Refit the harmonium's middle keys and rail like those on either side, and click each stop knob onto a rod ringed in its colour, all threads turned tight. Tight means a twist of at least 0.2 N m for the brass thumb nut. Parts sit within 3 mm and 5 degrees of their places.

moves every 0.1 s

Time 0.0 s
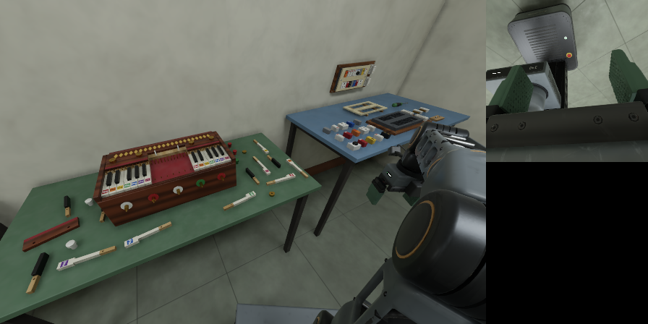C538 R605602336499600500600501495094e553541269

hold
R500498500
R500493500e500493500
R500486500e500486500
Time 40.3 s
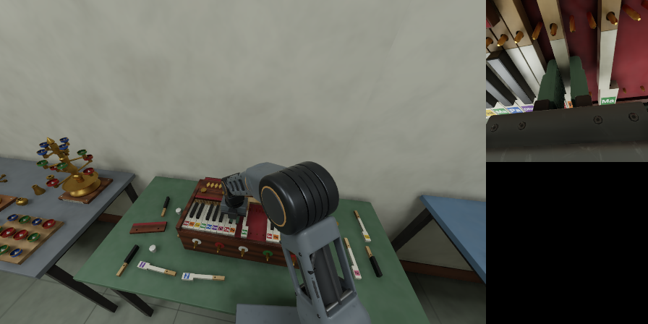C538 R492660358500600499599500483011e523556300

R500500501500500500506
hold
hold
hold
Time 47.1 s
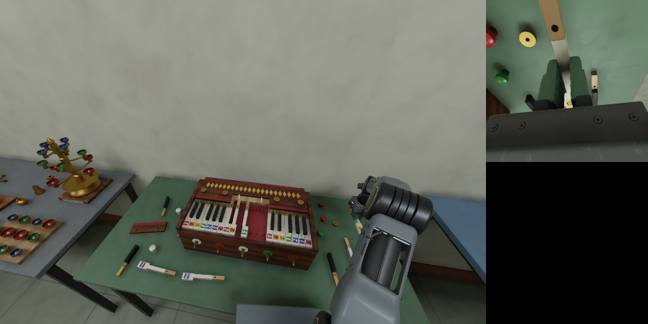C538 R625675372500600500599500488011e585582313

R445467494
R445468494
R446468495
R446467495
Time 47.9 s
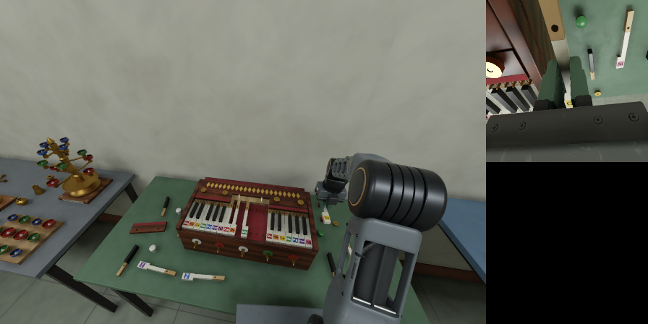C538 R579648366501600500599499486011e559554299

R439487494500501501500
R439494494
R438498494
R437500495
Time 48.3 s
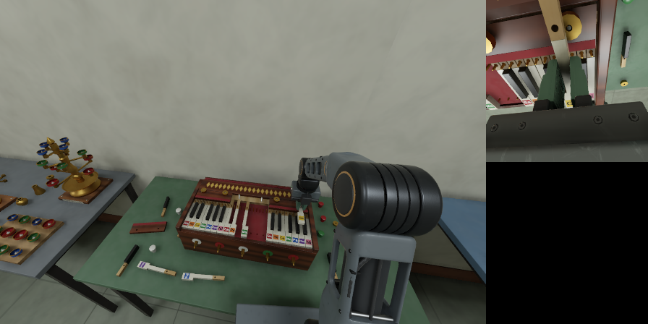C538 R554646363500600500599500486011e548549294

R436500495500501500500
R437500494
R436500493
R436500494
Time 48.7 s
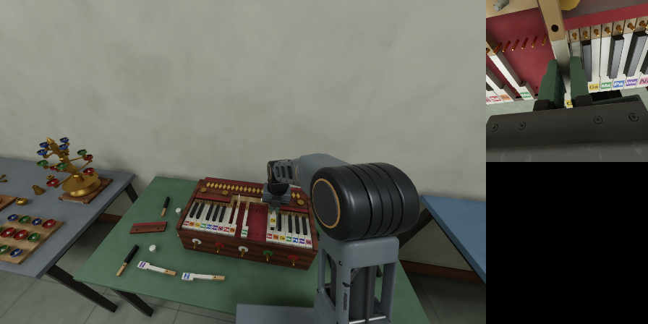C538 R528646360501600500599499485011e540548291

R437500495500501501500
R436501495
R441503494
R458511496
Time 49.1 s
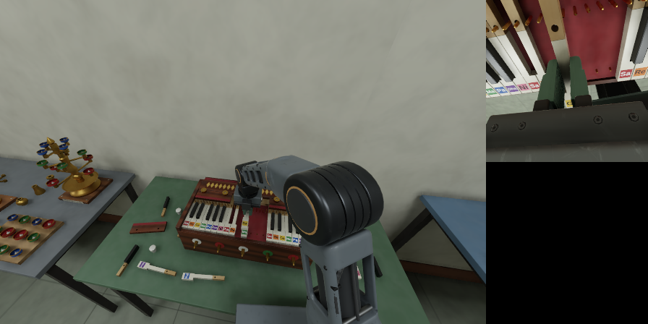C538 R503647358501600500599499484011e531549292

R478518498
R491514500
R497506501
hold
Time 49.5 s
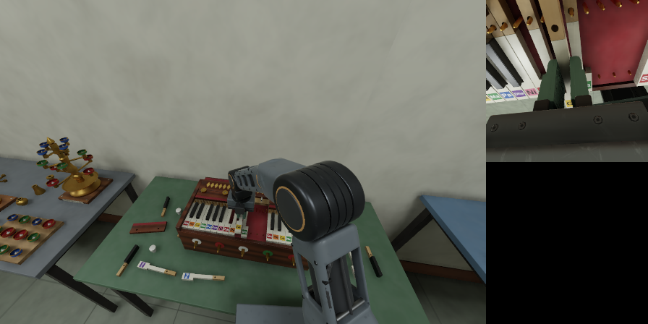C538 R499652357500600500599499484011e527551295

hold
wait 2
R500502500
R500503500499500501500
R500505500
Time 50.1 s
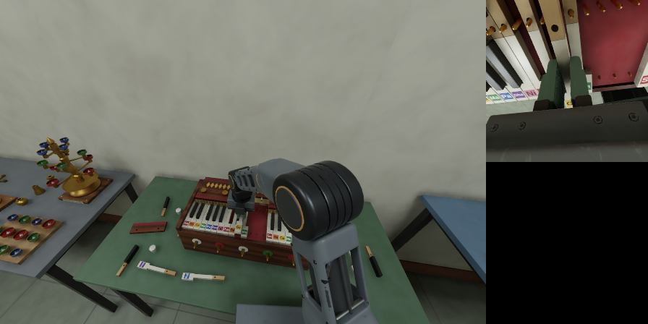C538 R499652357500600499599500484011e527552295

R500505500
R500505500
R500505500
R501505500
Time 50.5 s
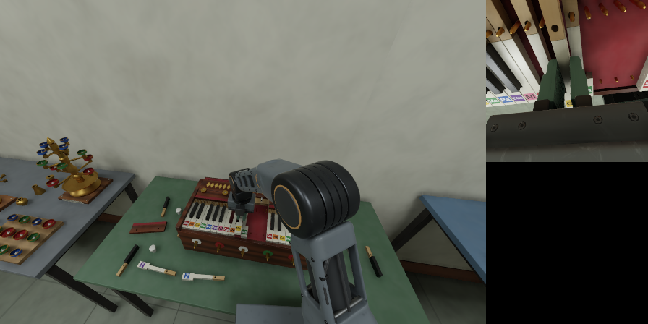C538 R499654358500600499599500484011e527552297

R500505500
R500505500
R500505500
R500505500
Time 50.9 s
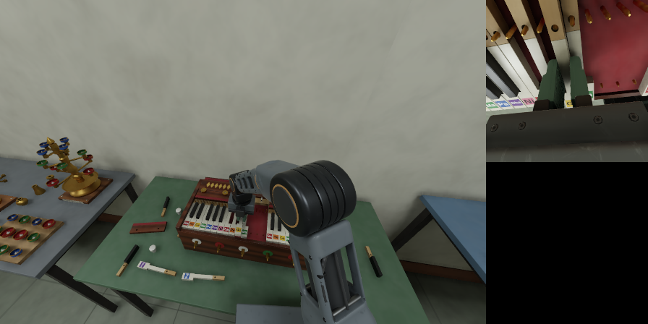C538 R499657357500600499599500484011e526553298

R500504500
R500503500
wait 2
R500501500500500500510
R500500501500500500506
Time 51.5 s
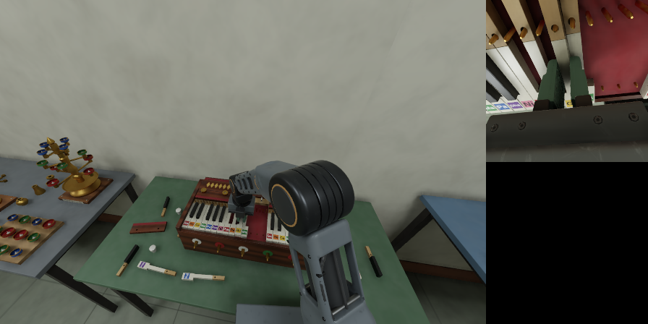C538 R499658358500600499599500484011e526553298

hold
hold
hold
hold
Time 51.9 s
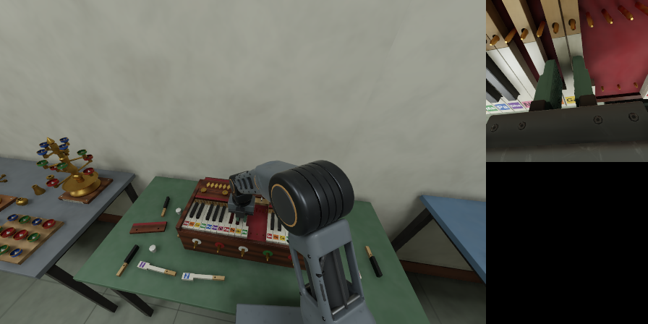C538 R499658358500600499599500484017e526554298

hold
hold
R499487499500502500500
R494476495500505500523
R479479484500517500500
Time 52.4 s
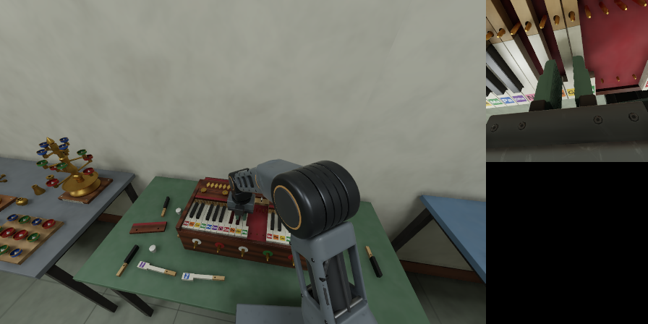C538 R498653357500600499598500480017e527552295

R463490473500530500500
R454497466500538500500
R453499463500540500500
R452500463500541501500
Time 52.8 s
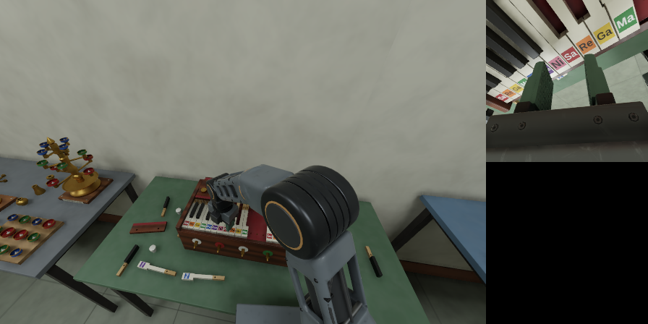C538 R484650346500600500581500442040e522550289

R451501463500541501500
R451506463500541501500
R453515465500540501500
R459531470500535501500
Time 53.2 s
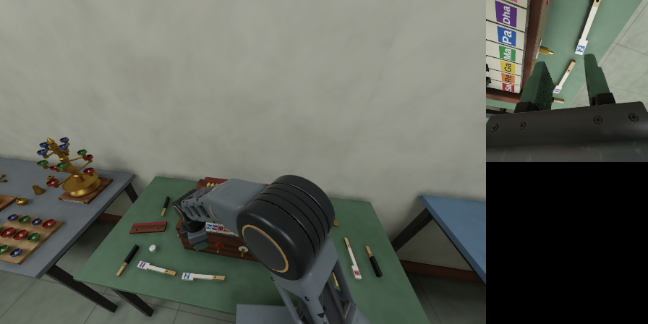C538 R461653329500600500529500404040e513551284

R465546474499529500500
R474557482499521500500
R483560488500514501500
R491552494500508501500
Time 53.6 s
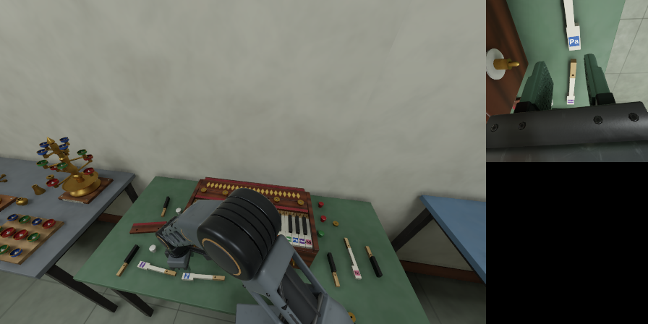C538 R450674320501600500496500400040e498562288

R496539497500504501500
R499523499
hold
hold
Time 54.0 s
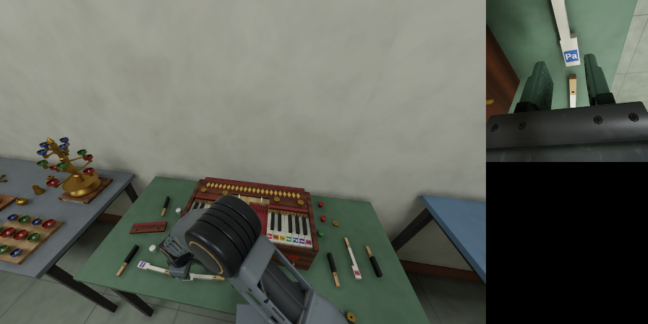C538 R449685319500600500492500400040e493568291

hold
R512508499500500500486
R524516498
R529520497
